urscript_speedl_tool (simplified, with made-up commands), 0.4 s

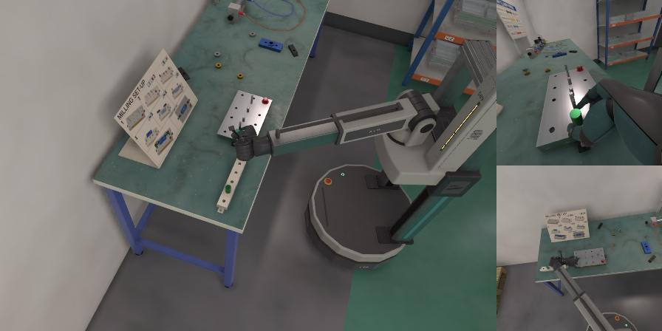R 51 1361 1082, -49 69 53, 75 2 66, 15, tips 15 23 122, 15 72 123, 7 33 78, -8 29 73, -17 31 64. Base. Camera 1415, 6 83 55, 100 -7 0

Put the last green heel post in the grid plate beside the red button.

speedl(in_tool([0.030, -0.018, -0.058, 0.10, 0.00, -0.09]), a=5)
rq_move(214)
set_thumb([0.000, 0.000, 0.000])
set_index([0.000, -0.003, 0.000])
set_middle([0.000, 0.006, 0.021])
set_ring([0.000, 0.002, 0.006])
set_little([-0.001, 0.002, 0.015])
set_base([0.000, 0.000, 0.000])
